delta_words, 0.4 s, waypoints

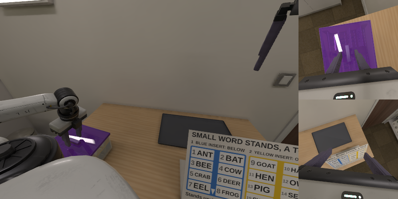R 348 66 259, 27 91 31, 75 0 -66, 128. L -373 438 376, -29 95 11, 33 -1 94, 50. Base. Camera 587, 0 50 87, 100 0 0

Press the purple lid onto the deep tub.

R right 0 L up 70 near 1 tipaway 0 B500500500
